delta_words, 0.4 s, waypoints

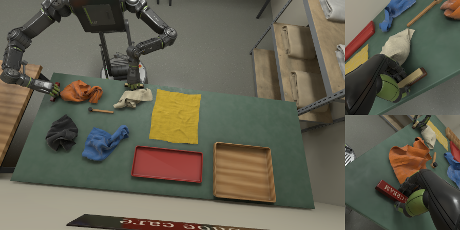R -668 990 491, 0 100 2, 100 0 0, 17, tips 16 29 125, 21 60 126, 4 60 126, -12 59 122, -28 57 109. L -186 986 558, 0 100 0, 9 0 100, 17, tips 16 -30 124, 21 -62 125, 4 -62 125, -13 -58 121, -28 -59 109. Base. Camera 1005, 8 94 33, 100 -8 0

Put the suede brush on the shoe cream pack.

R up 12 close 15t501518495i499492498m500495498r501497499l500499500 L left 1 up 14 tipaway 0 close 17t500493499i500503499m500503499r500501500l500500500
